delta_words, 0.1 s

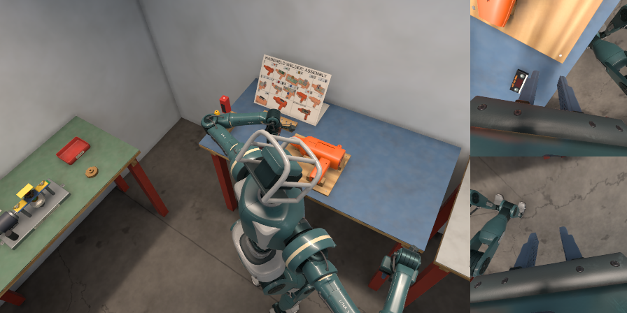R 421 1314 364, 0 100 0, 85 0 -53, 38. L 40 1308 1029, 0 100 1, -33 1 -95, 33. Base. Camera 1471, -10 80 60, 99 12 0

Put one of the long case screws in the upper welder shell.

R right 0 L right 2 down 6 away 27 ccw 2
